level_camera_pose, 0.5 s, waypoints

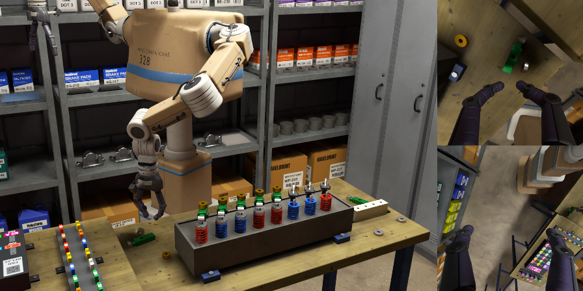R -618 248 1606, 0 100 0, 78 0 -63, 126, tips 0 -74 146, 0 74 147. L -210 702 1240, 0 100 0, -90 0 44, 20, tips 0 19 146, 0 -18 146. Base. Camera 1582, 0 35 93, 100 0 0
R345562652500600500578500437126t500500500i500500500 L448676560500600500410500544020t500500500i500500500 B500500500

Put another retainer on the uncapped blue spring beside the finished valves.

L438682560500600500428500570021t500501500
